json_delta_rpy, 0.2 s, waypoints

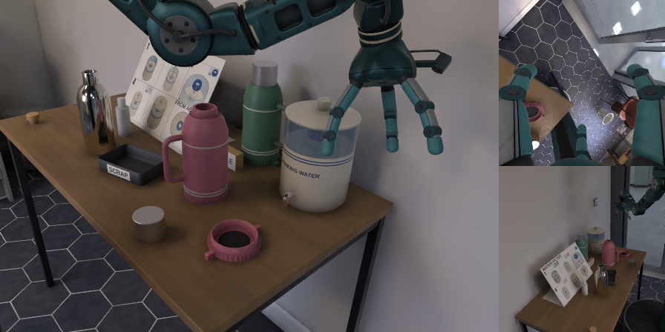R 448 -410 306, -23 -38 -90, -89 -30 35, 148, tips 0 -84 153, 73 42 153, -73 42 153. Base. Camera -75 -696 571, 58 65 -48, 76 -65 4

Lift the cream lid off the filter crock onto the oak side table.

{"arm": {"position": {"x": -1.5, "y": 27.5, "z": -2.8}, "rotation": {"roll": 5.7, "pitch": -6.5, "yaw": -12.3}, "index": {"index_x": -0.1, "index_y": 0.0, "index_z": 0.0}, "middle": {"middle_x": 0.1, "middle_y": 0.0, "middle_z": 0.0}}}
